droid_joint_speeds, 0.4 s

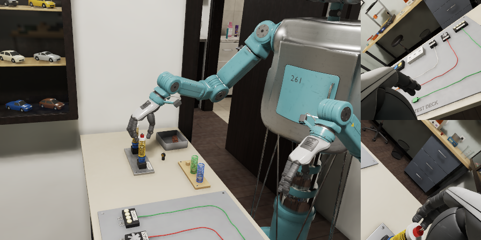R joints 27 28 -7 90 16 -75 23, 554 -373 140, 0 0 -100, 96 -28 0, 30, tips 15 24 125, 24 69 126, 6 69 125. L joints 6 6 -18 132 -6 -96 17, 402 162 173, 0 0 -100, -100 0 0, 96, tips 15 12 123, 21 -106 124, 4 -106 125. Torso joints 367. Base. Camera 1147 507 645, -61 -69 -38, -76 64 6

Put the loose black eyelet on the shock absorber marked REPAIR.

[-0.01, 0.08, 0.06, 0.26, 0.09, -0.25, 0.00, 0.61, 0.000, -0.003, 0.000, -0.002, 0.002, 0.000, 0.000, 0.005, 0.000, 0.00, 0.00, 0.00, 0.00, 0.00, 0.00, 0.00, 0.00, 0.000, 0.000, 0.000, 0.000, 0.000, 0.000, 0.000, 0.000, 0.000, 0.000, 0.000, 0.000, 0.000]
